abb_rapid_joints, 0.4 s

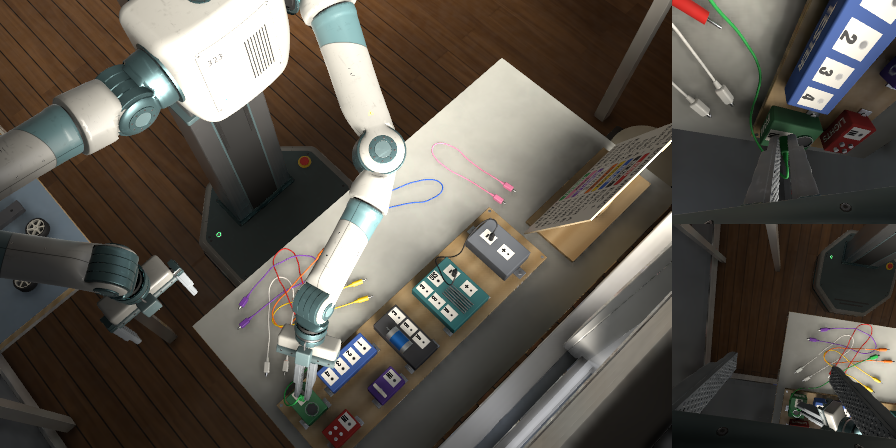R joints -5 109 9 129 -73 81 -140, 394 -456 354, 0 0 -100, 0 100 0, 128. L joints 67 -17 -96 54 60 -44 19, 639 -353 68, 29 -50 -81, 87 50 0, 12. Torso joints 803. Base. Camera 937 -375 1589, -33 21 -92, 68 73 -7
T_ROB_R: MoveAbsJ [-4.9,108.7,8.9,129.0,-73.2,81.1,-140.1], vmax, fine, tool0;
T_ROB_R: g_MoveTo 128.0;
T_ROB_L: MoveAbsJ [67.0,-16.8,-95.6,53.6,59.7,-43.7,19.1], vmax, fine, tool0;
T_ROB_L: g_MoveTo 11.7;
Set_torso [803.1];
Set_base [0.0,0.0,0.0];

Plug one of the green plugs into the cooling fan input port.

T_ROB_L: MoveAbsJ [67.0,-16.7,-95.5,53.5,60.0,-43.8,18.7], vmax, fine, tool0;
T_ROB_L: g_MoveTo 21.7;
Set_base [0.0,0.1,0.0];
